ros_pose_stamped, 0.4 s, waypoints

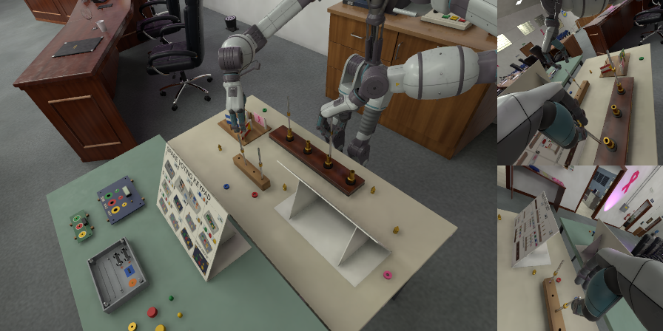R 735 -5 284, -1 -1 -100, 69 73 -1, 32, tips 21 32 153, 34 84 154, 9 84 155. L 491 251 251, 0 -1 -100, -72 69 -1, 3, tips 22 -45 153, 34 -67 154, 9 -70 154. Base. Camera 1160 815 1017, -31 -61 -73, -80 58 -14
right_pose: {position: {x: 0.7354, y: -0.0050, z: 0.2836}, orientation: {x: -0.370, y: -0.929, z: 0.005, w: 0.004}}
right_gripper: {position: 0.0318}
right_thumb: {thumb_x: 0.0209, thumb_y: 0.0321, thumb_z: 0.1528}
right_index: {index_x: 0.0339, index_y: 0.0844, index_z: 0.1544}
right_middle: {middle_x: 0.0089, middle_y: 0.0842, middle_z: 0.1545}
left_pose: {position: {x: 0.4905, y: 0.2511, z: 0.2511}, orientation: {x: 0.391, y: -0.920, z: 0.003, w: 0.001}}
left_gripper: {position: 0.0034}
left_thumb: {thumb_x: 0.0220, thumb_y: -0.0449, thumb_z: 0.1527}
left_index: {index_x: 0.0338, index_y: -0.0670, index_z: 0.1542}
left_middle: {middle_x: 0.0092, middle_y: -0.0704, middle_z: 0.1541}
base: {forward: 0.0000, left: 0.0000, turn_left: 0.000}

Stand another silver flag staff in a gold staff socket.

right_pose: {position: {x: 0.7526, y: -0.0047, z: 0.2709}, orientation: {x: -0.373, y: -0.928, z: 0.005, w: -0.003}}
right_gripper: {position: 0.0319}
right_thumb: {thumb_x: 0.0210, thumb_y: 0.0320, thumb_z: 0.1528}
right_index: {index_x: 0.0338, index_y: 0.0837, index_z: 0.1544}
left_pose: {position: {x: 0.4894, y: 0.2501, z: 0.2513}, orientation: {x: 0.391, y: -0.920, z: 0.004, w: 0.001}}
left_gripper: {position: 0.0000}
left_thumb: {thumb_x: 0.0221, thumb_y: -0.0549, thumb_z: 0.1497}
left_index: {index_x: 0.0331, index_y: -0.0641, index_z: 0.1532}
left_middle: {middle_x: 0.0087, middle_y: -0.0650, middle_z: 0.1518}
base: {forward: 0.0000, left: 0.0001, turn_left: 0.000}
